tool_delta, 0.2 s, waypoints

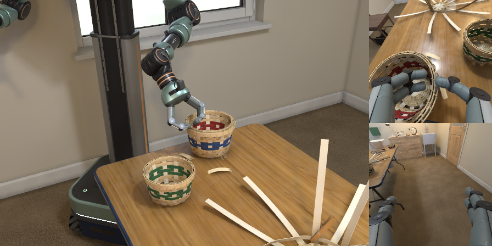R -768 434 1200, 18 43 -88, -98 1 -20, 126, tips 0 -75 146, 12 74 147, -12 74 147. L 10 546 1022, 48 71 -52, -83 19 -52, 13, tips 0 16 130, 12 -14 131, -12 -14 130. Camera 652, -2 46 89, 100 3 0

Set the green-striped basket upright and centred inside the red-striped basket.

R500500500 L508499492500500500513t500506500i500492500m500493500
